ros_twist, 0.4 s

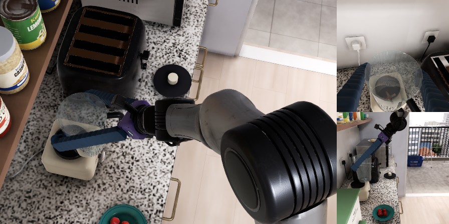R 641 -541 297, 66 -20 -72, -30 -96 -1, 131. Camera 349 -34 1478, 4 -45 -89, -98 -20 6

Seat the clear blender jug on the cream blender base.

twist: {linear: {x: 0.119, y: -0.020, z: -0.048}, angular: {x: 0.00, y: 0.00, z: -0.27}}
gripper: {position: 0.122}
